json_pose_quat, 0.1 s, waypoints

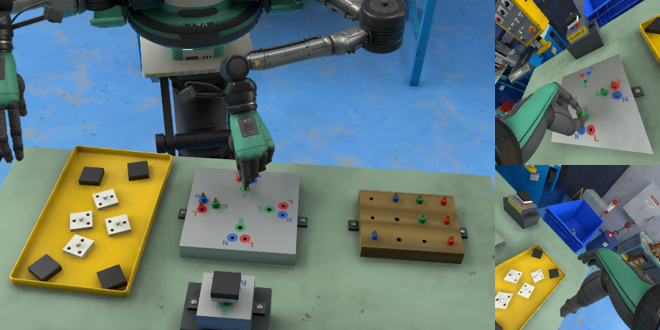R 539 -344 272, 0 0 -100, 100 0 0, 96, tips 15 -12 123, 21 106 124, 4 106 125, -13 107 122, -28 104 102. L 497 51 68, 1 0 -100, -99 -17 -1, 2, tips 15 -34 124, 16 -58 125, 6 -45 63, -10 -43 56, -22 -41 51. Base. Camera 1456 -86 997, -73 11 -68, 15 99 0
{"right": {"position": [0.539, -0.344, 0.272], "rotation": [0.000, -0.707, -0.707, 0.000], "gripper": 0.096, "thumb": [0.015, -0.012, 0.123], "index": [0.021, 0.106, 0.124], "middle": [0.004, 0.106, 0.125], "ring": [-0.013, 0.107, 0.122], "little": [-0.028, 0.104, 0.102]}, "left": {"position": [0.497, 0.051, 0.068], "rotation": [0.004, -0.766, 0.643, -0.001], "gripper": 0.002, "thumb": [0.015, -0.034, 0.124], "index": [0.016, -0.058, 0.125], "middle": [0.006, -0.045, 0.063], "ring": [-0.010, -0.043, 0.056], "little": [-0.022, -0.041, 0.051]}, "base": [0.000, 0.000, 0.000]}

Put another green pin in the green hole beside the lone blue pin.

{"left": {"position": [0.496, 0.051, 0.059], "rotation": [-0.002, -0.766, 0.643, 0.000], "gripper": 0.000, "thumb": [0.016, -0.044, 0.121], "index": [0.017, -0.048, 0.122], "middle": [0.006, -0.044, 0.063], "ring": [-0.010, -0.042, 0.056], "little": [-0.021, -0.041, 0.052]}}
